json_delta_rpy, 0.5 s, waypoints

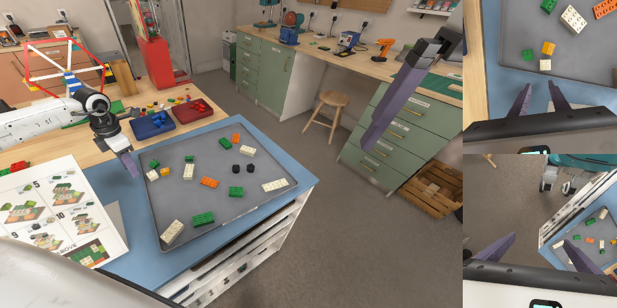R 411 -162 1187, 0 0 -100, 0 100 0, 128. L 419 497 874, 0 0 -100, -38 -92 0, 45. Base. Head 20 45. Camera 147 28 1367, 66 24 -71, 34 -94 0

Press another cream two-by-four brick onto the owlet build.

{"right": {"position": {"x": -0.3, "y": 0.0, "z": 0.2}}, "left": {"position": {"x": -88.9, "y": -175.1, "z": -8.6}, "rotation": {"roll": -0.3, "pitch": -0.3, "yaw": 6.8}}, "base": {"forward": -0.1, "left": 0.0, "turn_left": 0.0}, "head": {"pan": -0.1, "tilt": 0.0}}
